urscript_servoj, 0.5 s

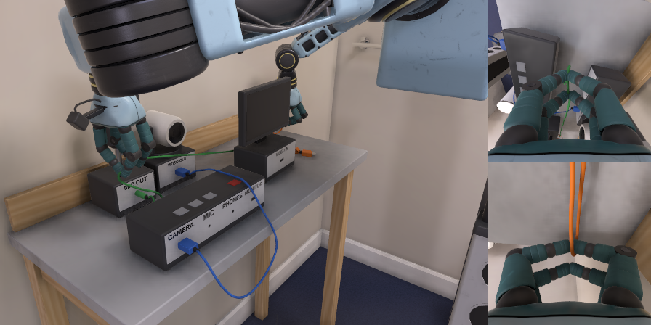R joints 86 42 -124 74 89 -58 28, 528 -334 22, 2 -14 -99, 99 11 1, 0, tips 18 -4 108, 19 5 108, -19 5 108, -19 -4 107. L joints 57 71 -65 106 82 -82 -136, 449 322 143, 2 -10 -99, 98 20 0, 0, tips 18 2 131, 19 -7 132, -19 -7 131, -19 5 132. Torso joints 755. Base. Camera -85 693 417, 56 -73 -40, -79 -61 0
servoj([1.5071, 0.7342, -2.1578, 1.2831, 1.5590, -1.0073, 0.4967]) # right
rq_move(255) # right
set_thumb([0.018, -0.004, 0.108]) # right
set_index([0.019, 0.005, 0.108]) # right
set_middle([-0.019, 0.005, 0.108]) # right
set_ring([-0.019, -0.004, 0.107]) # right
servoj([0.9895, 1.2392, -1.1412, 1.8499, 1.4363, -1.4228, -2.3698]) # left
rq_move(255) # left
set_thumb([0.018, 0.002, 0.131]) # left
set_index([0.019, -0.007, 0.132]) # left
set_middle([-0.019, -0.007, 0.131]) # left
set_ring([-0.019, 0.005, 0.132]) # left
set_torso([0.755])
set_base([0.000, 0.000, 0.0000])

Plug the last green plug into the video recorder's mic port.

servoj([1.5014, 0.7638, -2.1454, 1.2986, 1.4408, -1.0403, 0.4590]) # right
rq_move(254) # right
set_thumb([0.018, 0.008, 0.097]) # right
set_index([0.019, -0.013, 0.091]) # right
set_middle([-0.019, -0.012, 0.091]) # right
set_ring([-0.019, 0.013, 0.091]) # right
servoj([0.9808, 1.2481, -1.1406, 1.8290, 1.4435, -1.4129, -2.3886]) # left
set_thumb([0.018, -0.026, 0.112]) # left
set_index([0.019, 0.034, 0.098]) # left
set_middle([-0.019, 0.033, 0.099]) # left
set_ring([-0.019, -0.035, 0.097]) # left
set_torso([0.758])
set_base([0.000, 0.000, 0.0002])
